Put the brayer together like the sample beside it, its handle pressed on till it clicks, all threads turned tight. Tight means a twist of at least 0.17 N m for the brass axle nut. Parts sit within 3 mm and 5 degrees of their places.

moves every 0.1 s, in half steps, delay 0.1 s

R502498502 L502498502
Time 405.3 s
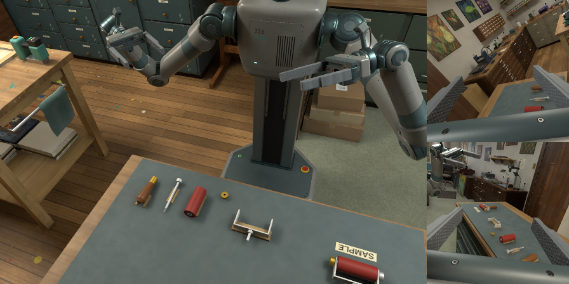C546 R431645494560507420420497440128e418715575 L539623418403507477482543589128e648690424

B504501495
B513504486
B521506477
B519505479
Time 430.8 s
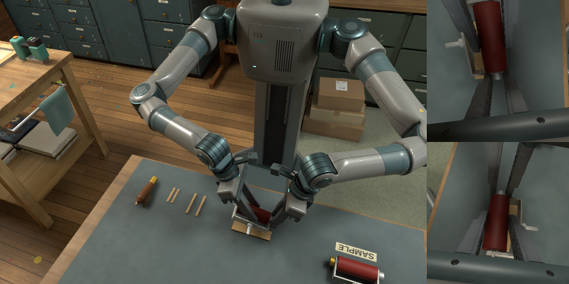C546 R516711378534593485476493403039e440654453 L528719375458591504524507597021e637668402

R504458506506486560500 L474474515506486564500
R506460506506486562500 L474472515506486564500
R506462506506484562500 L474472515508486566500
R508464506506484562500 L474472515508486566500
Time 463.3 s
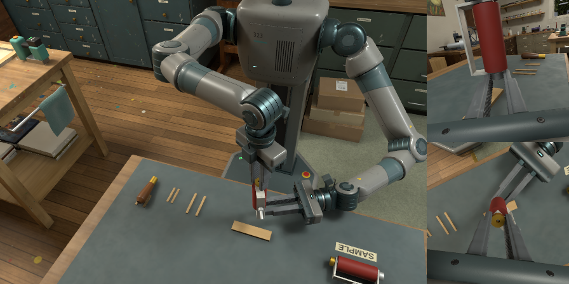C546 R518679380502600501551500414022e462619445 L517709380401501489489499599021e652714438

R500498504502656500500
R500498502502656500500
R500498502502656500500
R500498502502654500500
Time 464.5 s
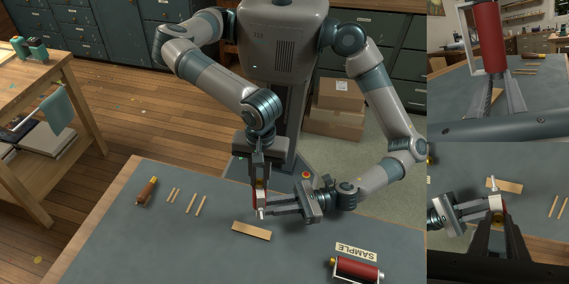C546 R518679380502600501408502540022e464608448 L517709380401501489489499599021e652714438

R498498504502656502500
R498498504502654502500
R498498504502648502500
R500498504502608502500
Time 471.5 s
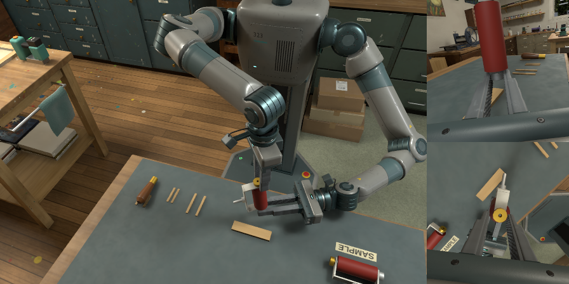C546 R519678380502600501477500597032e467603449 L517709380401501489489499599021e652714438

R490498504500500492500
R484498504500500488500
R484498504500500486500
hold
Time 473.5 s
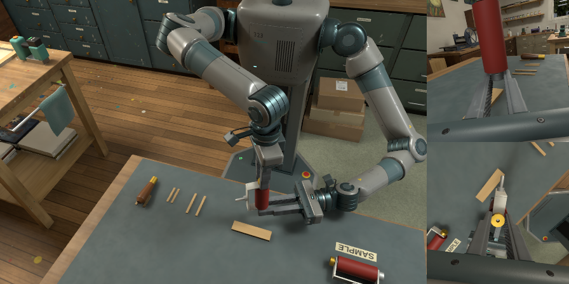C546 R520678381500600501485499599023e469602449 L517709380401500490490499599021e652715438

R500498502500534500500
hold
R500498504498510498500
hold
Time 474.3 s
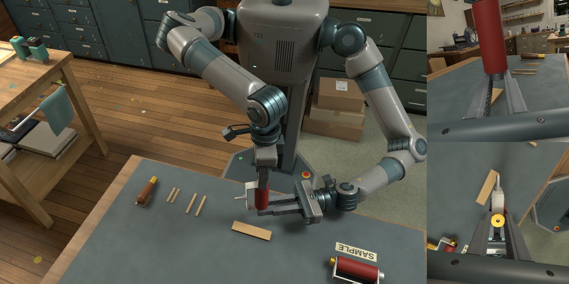C546 R520678381500600501502499600023e469601449 L517709380401501490490500599021e652714438

R500498502500532500500e514492500
R500498502500534500500
hold
hold
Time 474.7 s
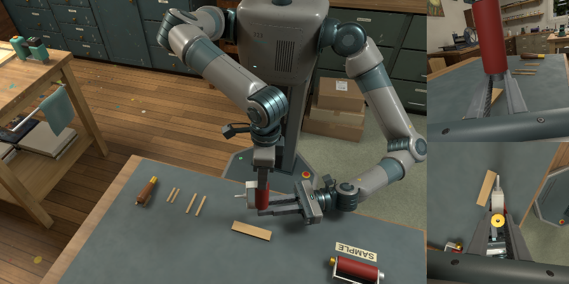C546 R520678381500600501515499599023e470600449 L517709380400500490490499600021e652714438

hold
hold
L498496502498498500540
L500496502498498500540
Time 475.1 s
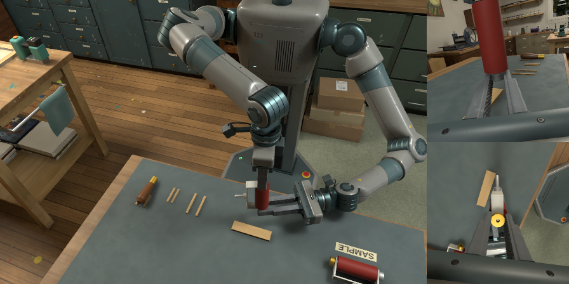C546 R520678380500600501518499598023e471599449 L517709380400500490490499600021e652714438

R498496504498502500500 L500496502500498500540
R498494504 L500500504500500500540
R498494504 L500500504500500500537
hold
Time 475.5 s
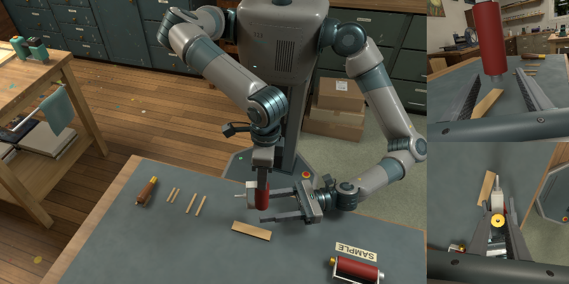C546 R520678380501600501519499598023e470599450 L517709380401500490490500599081e652714438

L498498502
hold
R498496504500494500500 L498496500
R498496504500462500500 L500492492
R498494504498426500500 L501484482
R500494504498396500500 L499466480
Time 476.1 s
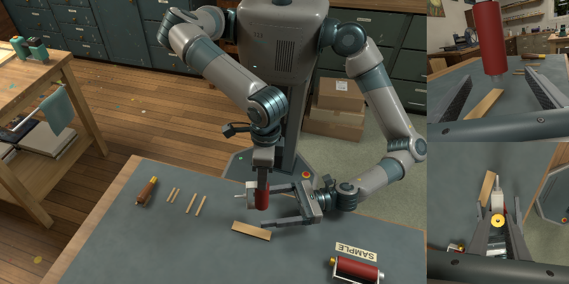C546 R520678380500600501509499600023e470600449 L517709380401500490490500599098e652714438

R498496504498382500500 L496450486
R500496504500378500500 L496446496
R500496504500376500500 L496452502
R500496504500376500500 L496468504
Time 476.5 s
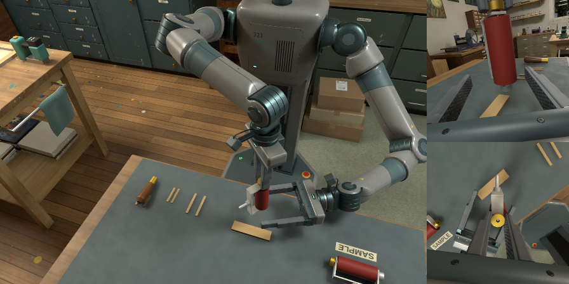C546 R520678380500600500457500590023e468603449 L517703377401500490490500599098e652711434

R498494502498376498500
R498496504500376498500
R498496504498382498500
R498496504498412500500
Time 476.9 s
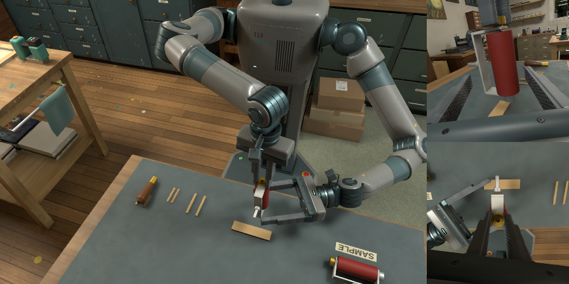C546 R520678380500600501410500544023e466607447 L516700377401500490490500599098e653708432

hold
hold
R500496504500494500500
hold
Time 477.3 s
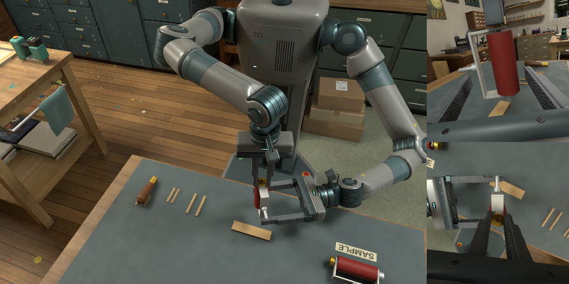C546 R520678380500600500400500507023e465609447 L516700377401500490490500599098e653709432

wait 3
R500494504
R498492504 L498496504
hold
hold
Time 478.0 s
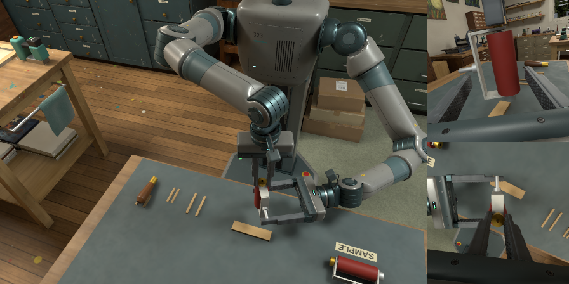C546 R520678380500600500400500507023e466609447 L516699377401500490490500599098e653708432

hold
hold
L498494506504500502500
L498492508506500502500
L498492510506500502500
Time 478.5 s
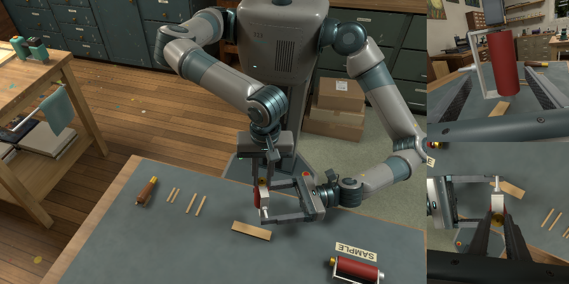C546 R520678380500600500400500507023e466609447 L516699377401500490490498599098e653709432

L498494508504500502500
hold
L498498504
hold
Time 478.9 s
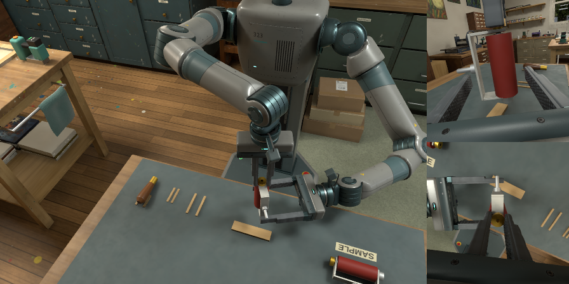C546 R520678380500600500400500507023e466609447 L516699378401499490490496599098e653709433

L498498502500500500460
L500498502500500500460
L500498504500500500460
L500498504500500500460
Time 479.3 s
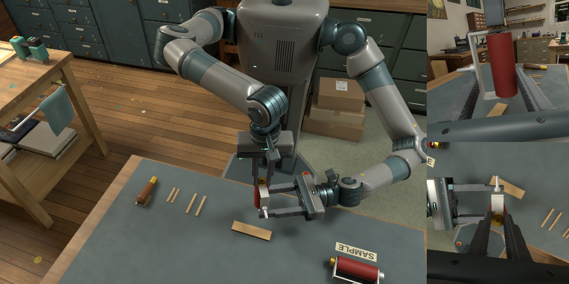C546 R520678380500600500400500507023e466609447 L516699378401499490490496599063e653709433

L498498504498500500460
L498496504498500500460
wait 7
L500498502
hold
hold
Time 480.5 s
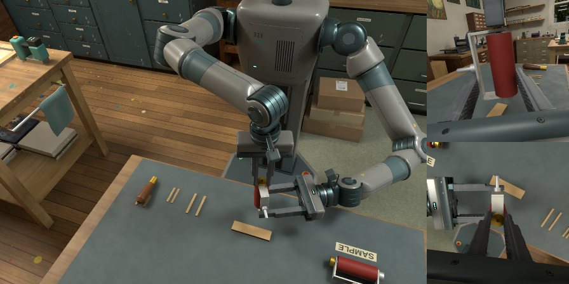C546 R520678381500600500400500506023e466609447 L516699378401499490490496599063e653709433

hold
hold
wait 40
R500496504500500500511
hold
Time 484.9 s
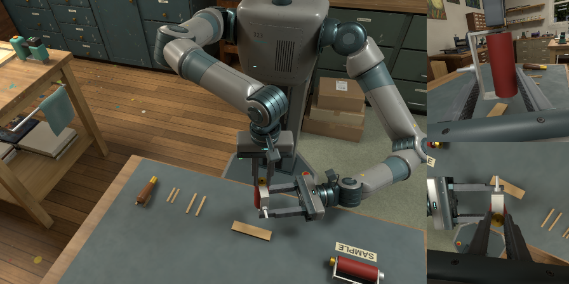C546 R520678381500600500400500506023e465609447 L516699378400499490490496599063e653709433

hold
L498494504500500500500
R498492504
R498476504
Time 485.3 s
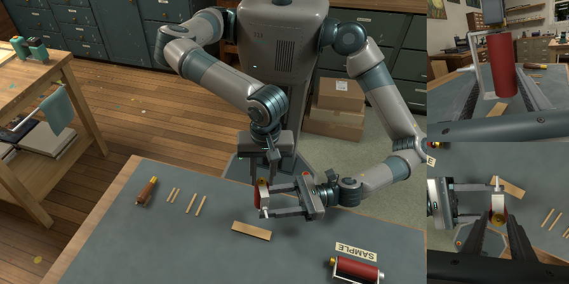C546 R520677381500600501400500506034e466609447 L516699378401499490490497599063e653709433

R488462506498502500516
R462456511494504502500
R427466520490508502500
R389492529484510504500
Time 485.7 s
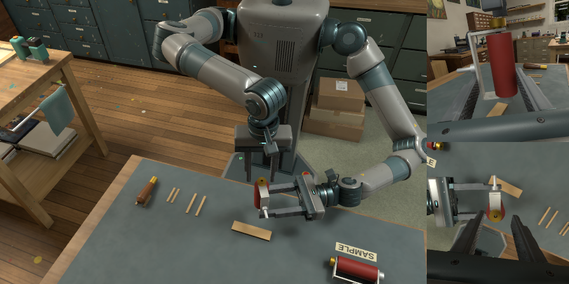C546 R516672381500600498400500508050e462605450 L516699378401499490490497599063e653709433

R361514534482514503500 L496496504500500498500
R347530537480514503500 L496498508500502496500
R343536539478516503500e362502576 L494498512500504492500
R343540539478516505500e367508582 L493500520498506486500
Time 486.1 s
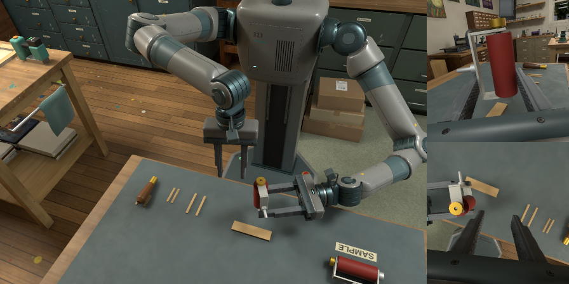C546 R493675386497599488401499515050e440604460 L515699379400501491491497599063e653707432

R343544539478516505500e377512584 L491500526499506480500
R345550539480516505500 L489504534499508474500
R345558539480514505500 L487506538499512468500
R349566539482512503500 L485508544499514460500e502392430
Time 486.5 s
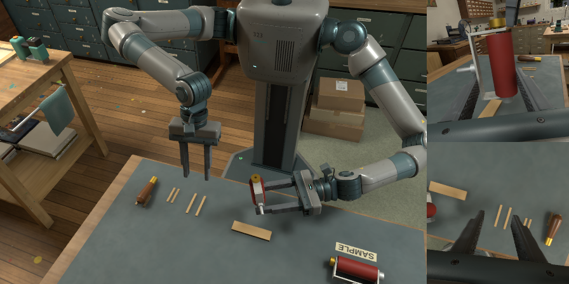C546 R472682391493597477403498523050e425605471 L514700382401511494493498600063e656700427

R353572537484512504500 L485510548497516456500e494390430
R357580538484512504500 L484510550497516454500
R361582536484512504500 L488512550497516454500
R365584536484510504500e429562580 L489508546497514458500
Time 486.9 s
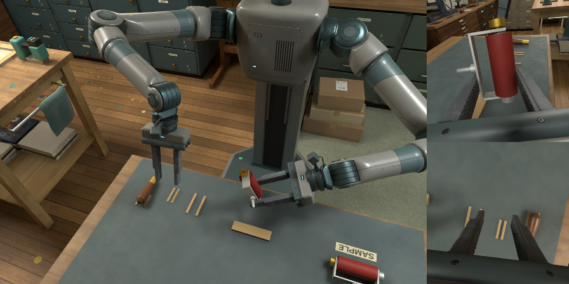C546 R446695398489594468405499530050e406614488 L511702390407537503503500600063e655680415

R375580532486510504500e442556572 L491506540499512464500
R391570529488510504500e454546563 L493504534499510470500
R413556523490508504500 L495502526499508478500
R437538518 L497500520498506484500
